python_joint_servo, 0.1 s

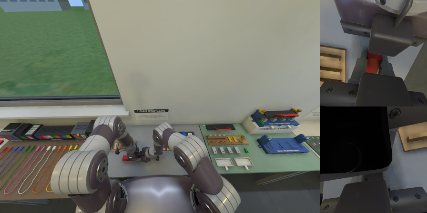R joints -35 60 45 71 -57 -45 3, 337 164 19, 1 73 -68, 100 0 1, 33. L joints 0 17 76 79 15 8 -105, 338 180 56, 1 -4 -100, -100 -1 -1, 28. Torso joints 791. Base. Camera 24 -2 890, 71 -2 -70, -3 -100 0
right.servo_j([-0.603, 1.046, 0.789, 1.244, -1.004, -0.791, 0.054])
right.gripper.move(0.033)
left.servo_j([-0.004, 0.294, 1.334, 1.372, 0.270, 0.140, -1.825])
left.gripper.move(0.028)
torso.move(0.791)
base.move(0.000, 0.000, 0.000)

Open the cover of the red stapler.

right.servo_j([-0.609, 1.050, 0.792, 1.238, -0.989, -0.784, 0.044])
right.gripper.move(0.000)
left.servo_j([0.087, 0.150, 1.488, 1.267, 0.480, 0.274, -2.113])
left.gripper.move(0.027)
